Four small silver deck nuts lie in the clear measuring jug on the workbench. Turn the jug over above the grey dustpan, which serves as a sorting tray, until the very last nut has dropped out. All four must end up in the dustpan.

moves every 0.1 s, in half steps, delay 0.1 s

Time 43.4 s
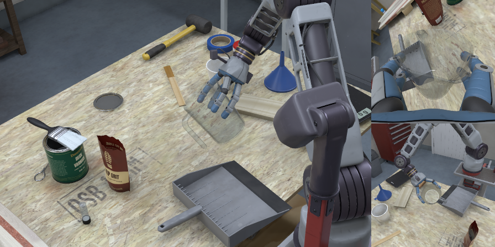C539 R507737569441566453470536588109t518437648i518562647m482559647r482441647e557633528

R497514538511508532500
R497520538513508534500
R497524538513510534500
R497528536513510532500
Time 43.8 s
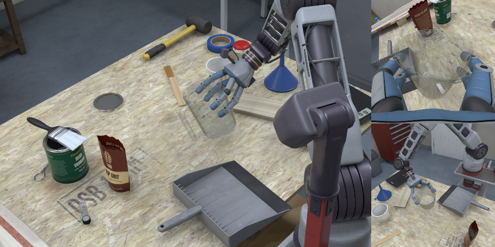C539 R506740578424553463469520593109t518437648i518562647m482559647r482441647e561639535

R499534536511508532500
R499542530511508530500
R497548524509508524500
R498540514506504514500
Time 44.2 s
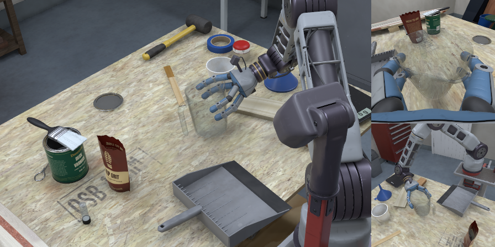C539 R505747586411536472472504596109t518437648i518562647m482559647r482441647e564650544

R500530506
R500516500
R500510498
hold
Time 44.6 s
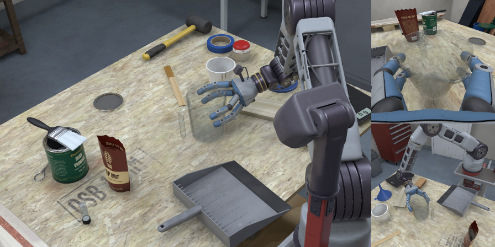C539 R505754587408531475473500596109t518437648i518562647m482559647r482441647e565657549

R500500500
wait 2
Rt500512501i500478502m500479501r500522501
Rt500504501i500493501m500493501r500507501
Rt500499500i500501500m500501500r500499500
hold
Ri500501500m500501500
Rt500500501m500501500r500499500
Rt500497500i500502500m500503500r500497500
Rt500493499i500507500m500509500r500491500
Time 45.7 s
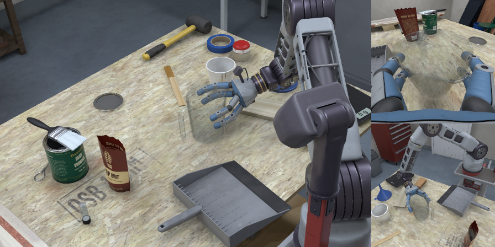C539 R505754587408531475473500596114t518435647i518565647m482562647r482439647e565657549

Rt500491499i500510500m500511500r500488500
Rt500494499i500507500m500509500
Ri500502500
hold
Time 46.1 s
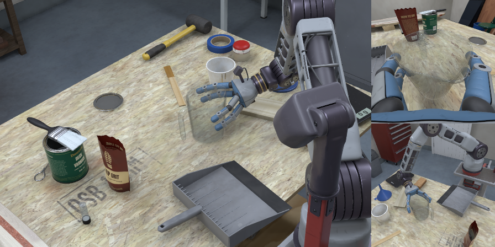C539 R505754587408531475473500596126t518426647i518575647m482573647r482427647e565657549

R502500500
R516496504
R536492511
R556486516
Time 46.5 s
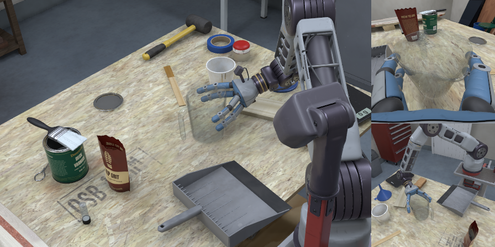C539 R506754588408531475473500596126t518426646i518573647m482574647r482426647e565657549

R567480518
R573472520
R575470522
R569468520
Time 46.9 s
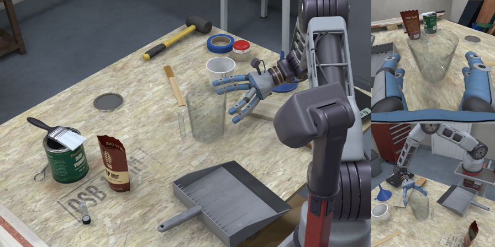C539 R519750591408531475473500596126t518426646i518574647m482574647r482426647e574656548

R560468516
R546472513
R534480509
R518488505
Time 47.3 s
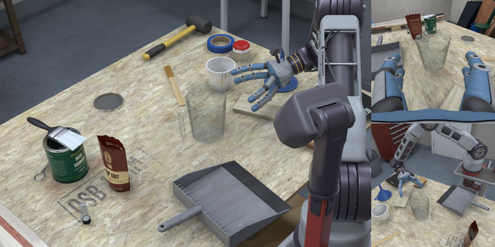C539 R533743595408531475473500596126t518426646i518574647m482574647r482426647e581655546

hold
hold
hold
hold
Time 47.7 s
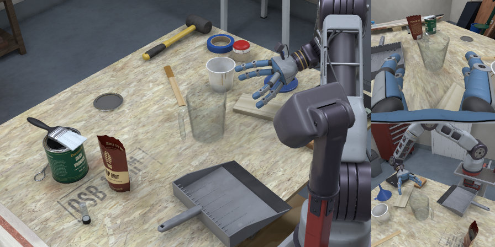C539 R535741596408531475473500596126t518426646i518574647m482574647r482426647e582654546

hold
hold
hold
hold
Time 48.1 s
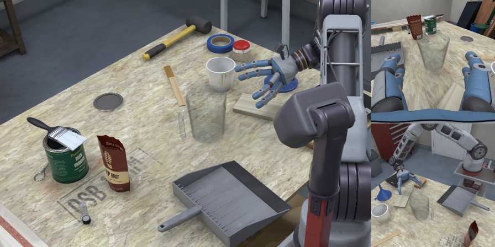C539 R535741596408531475473500596126t518426646i518574647m482574647r482426647e582654546

hold
hold
hold
hold
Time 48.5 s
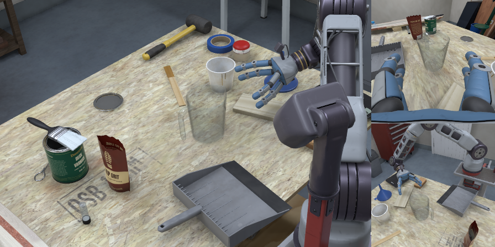C539 R535741596408531475473500596126t518426646i518574647m482574647r482426647e582654546

done
